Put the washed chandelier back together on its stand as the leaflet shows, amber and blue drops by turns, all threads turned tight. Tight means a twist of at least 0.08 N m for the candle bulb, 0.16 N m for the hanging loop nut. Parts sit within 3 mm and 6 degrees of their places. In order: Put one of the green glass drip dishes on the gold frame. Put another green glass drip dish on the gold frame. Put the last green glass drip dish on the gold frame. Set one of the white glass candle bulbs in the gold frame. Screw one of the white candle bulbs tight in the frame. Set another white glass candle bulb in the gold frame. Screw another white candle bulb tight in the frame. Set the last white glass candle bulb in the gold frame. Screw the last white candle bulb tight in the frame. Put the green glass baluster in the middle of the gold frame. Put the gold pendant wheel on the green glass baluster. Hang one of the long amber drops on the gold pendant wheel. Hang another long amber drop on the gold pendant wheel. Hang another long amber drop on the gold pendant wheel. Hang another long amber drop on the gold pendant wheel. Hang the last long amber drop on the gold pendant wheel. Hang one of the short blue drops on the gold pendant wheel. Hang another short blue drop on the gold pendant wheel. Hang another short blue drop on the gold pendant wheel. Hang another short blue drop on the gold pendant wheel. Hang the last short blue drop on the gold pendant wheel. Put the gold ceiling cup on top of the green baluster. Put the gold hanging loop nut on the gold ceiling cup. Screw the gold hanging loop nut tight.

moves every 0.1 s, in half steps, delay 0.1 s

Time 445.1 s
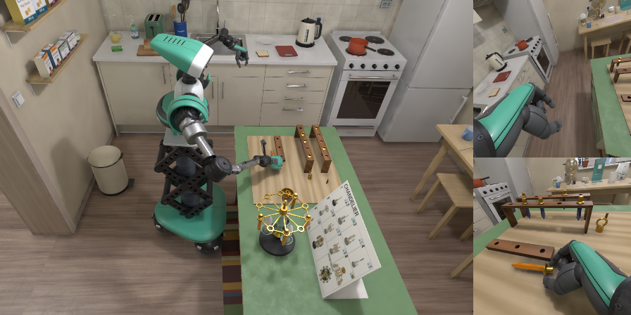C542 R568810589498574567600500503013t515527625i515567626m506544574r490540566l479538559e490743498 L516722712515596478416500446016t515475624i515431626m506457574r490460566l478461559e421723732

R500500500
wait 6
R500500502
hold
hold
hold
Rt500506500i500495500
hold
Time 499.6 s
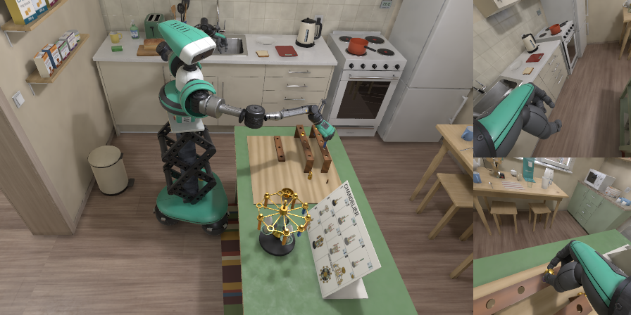C542 R637766596520594528577502436000t515535624i516557626m506544563r490541557l478541552e529715562 L483722761520596482433500426016t515475624i515431626m506457574r490460566l478461559e386723755

R466486456
R468488459t502511497r500502499
R476490468e481488465
R485494481
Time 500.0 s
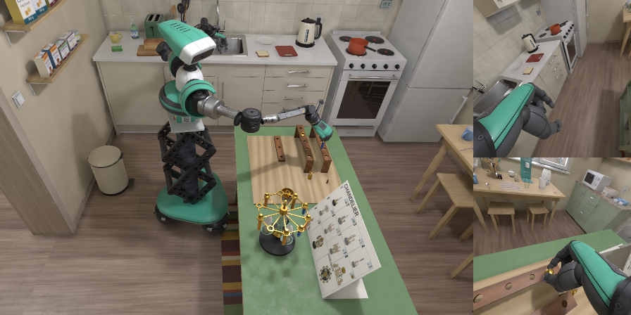C542 R631763588521594528577502436001t515535624i516557626m506545563r490543556l478541551e524714552 L483722761520596482433500426016t515475624i515431626m506457574r490460566l478461559e386723755

hold
hold
hold
hold
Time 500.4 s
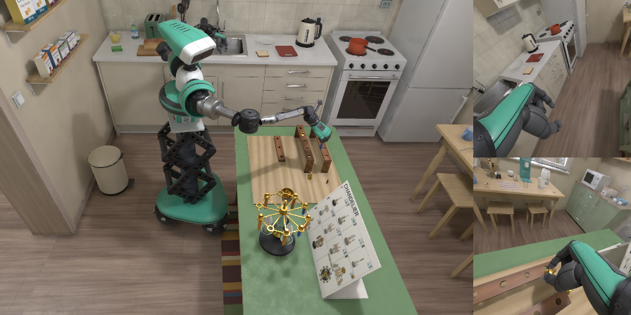C542 R630763586520594528577502436001t515535624i516557626m506545563r490543556l478541551e523713551 L483722761520596482433500426016t515475624i515431626m506457574r490460566l478461559e386723755

R492496488
R482492476
R468486456
R459484443
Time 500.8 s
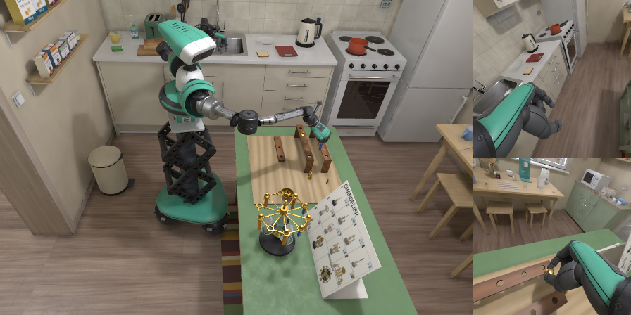C542 R628762583520594528577502436001t515535624i516557626m506545563r490543556l478541551e522713548 L483722761520596482433500426016t515475624i515431626m506457574r490460566l478461559e386723755

R449480428498500501500
R441476419498498501500
R438472411t503512497
R436472408
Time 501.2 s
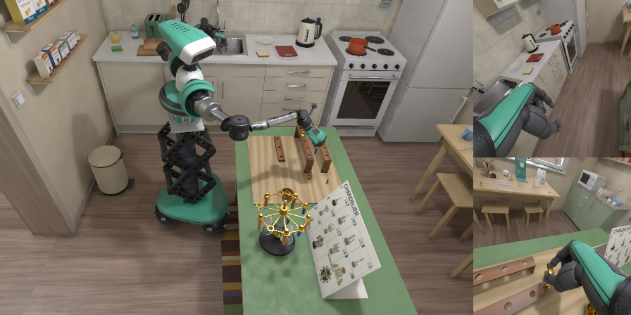C542 R616757566521594527577502436001t515535624i516557626m506545563r490543556l478541551e507713533 L483722761520596482433500426016t515475624i515431626m506457574r490460566l478461559e386723755

R435472406
R436470408500498500500
R438470407
R439470409
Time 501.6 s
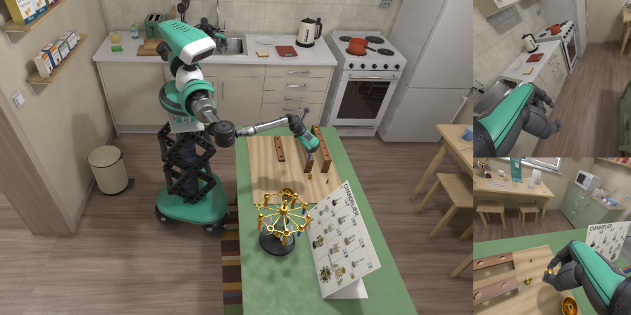C542 R603751547521594527578501437001t516535625i516557626m506545563r490543556l478541551e491714523 L483722761520596482433500426016t515475624i515431626m506457574r490460566l478461559e386723755

R438470407498500501500
R439470409e428510476
R439470409e432514481
R440470407500498500500e438516486
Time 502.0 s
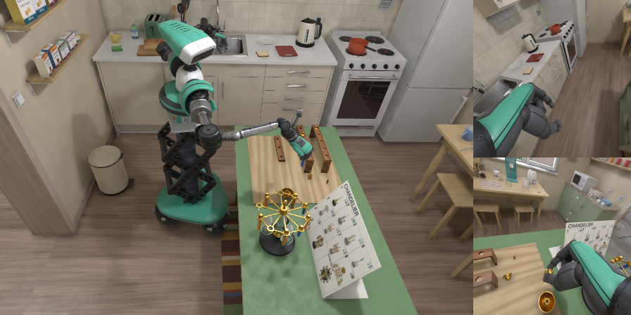C542 R590745528521594526578500437001t516535625i516557626m506545563r490543556l478541551e477716518 L483722761520596482433500426016t515475624i515431626m506457574r490460566l478461559e386723755

R439468406e443514490
R439470406
R439470406
R439472406498500501500
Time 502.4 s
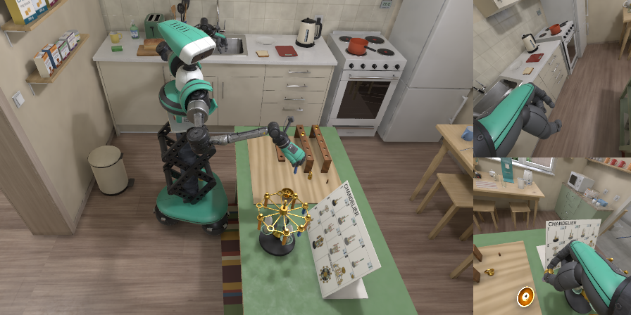C542 R580740511521594526578500437001t516535625i516557626m506545563r490543556l478541551e468718517 L483722761520596482433500426016t515475624i515431626m506457574r490460566l478461559e385723755

R442474409
R444478412
R452486421e481510501
R461494435497500499500e488510501
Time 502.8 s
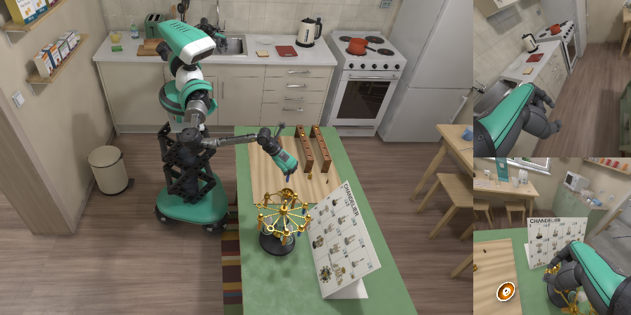C542 R567735491521594526578500438001t516535625i516557626m506545563r490543556l478541551e460719517 L483722761520596482433500426016t515475624i515431626m506457574r490460566l478461559e385723755

R473504456
R484510472
R492510488
hold
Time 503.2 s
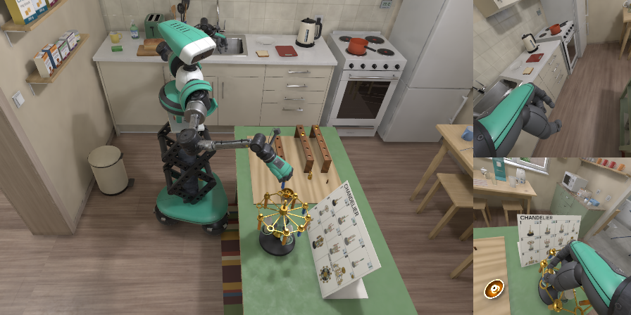C542 R563736484521595525578499438001t516535625i516557626m506545563r490543556l478541551e459720517 L483722761520596482433500426016t515475624i515431626m506457574r490460566l478461559e386723755

hold
hold
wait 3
R503498501
hold
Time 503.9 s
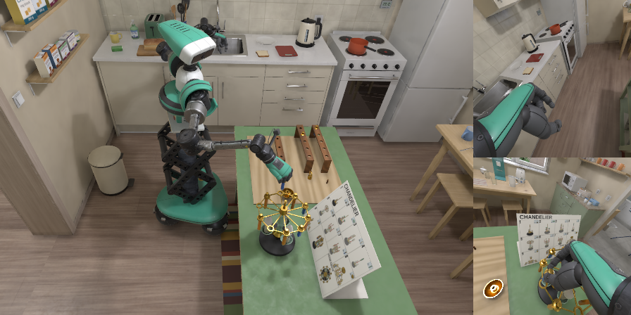C542 R563737484521595525578499438001t516535625i516557626m506545563r490543556l478541551e458720517 L483722761520596482433500426016t515475624i515431626m506457574r490460566l478461559e386723755

hold
hold
R496506498499500503500
R492510496
